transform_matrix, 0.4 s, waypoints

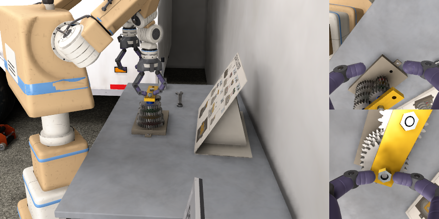R 332 -127 135, 0 0 -100, 96 -27 0, 22, tips 0 -20 130, 0 19 131. L 362 95 180, 0 -1 -100, 99 17 -1, 48, tips 0 33 130, 0 -32 131. Base. Camera -274 -1220 562, 49 79 -36, 85 -52 1
right matrix: 0.274 0.962 0.004 0.332 0.962 -0.274 0.004 -0.127 0.004 0.003 -1.000 0.135; gripper: 0.022; thumb: 0.000 -0.020 0.130; index: 0.000 0.019 0.131
left matrix: -0.168 0.986 -0.004 0.362 0.986 0.168 -0.009 0.095 -0.008 -0.005 -1.000 0.180; gripper: 0.048; thumb: 0.000 0.033 0.130; index: 0.000 -0.032 0.131
base: 0.000 0.000 0.000

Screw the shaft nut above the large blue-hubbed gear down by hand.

right matrix: 0.277 0.961 0.003 0.333 0.961 -0.277 0.003 -0.128 0.004 0.002 -1.000 0.136; gripper: 0.012; thumb: 0.000 -0.015 0.130; index: 0.000 0.014 0.131
left matrix: -0.167 0.986 0.006 0.362 0.986 0.167 -0.005 0.095 -0.006 0.005 -1.000 0.180
base: 0.000 0.000 0.001
